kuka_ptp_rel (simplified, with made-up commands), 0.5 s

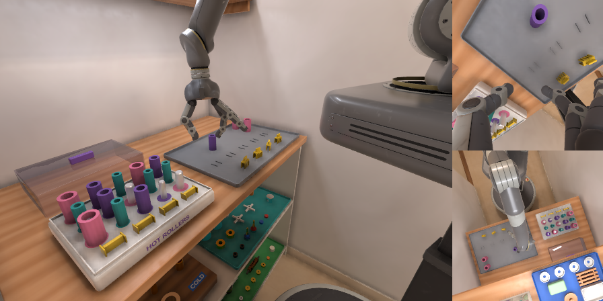R joints -28 41 -6 101 -4 51 117, 542 215 131, -11 0 -99, -41 -91 5, 56, tips 0 -41 176, 30 124 157, 0 38 178, -30 125 157. Torso joints 861. Base. Camera -97 494 392, 79 -44 -43, -49 -87 -2

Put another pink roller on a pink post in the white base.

PTP_REL {A1 9.85, A2 4.13, A3 -2.25, A4 -6.48, A5 -0.32, A6 1.21, A7 -7.83}
GRIP(55.7)
